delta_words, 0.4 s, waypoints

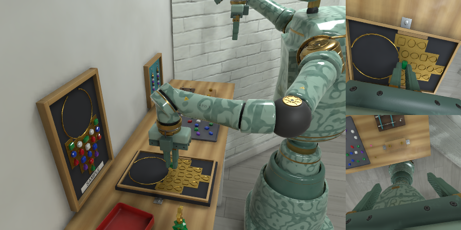R 260 257 1151, 0 100 0, 25 0 97, 110. L -22 507 608, 1 100 -1, 96 -1 -29, 11. Base. Camera 558, -2 49 87, 100 4 0

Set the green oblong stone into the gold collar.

R right 0 L right 2 down 7 near 15 ccw 1 close 11 B500500500
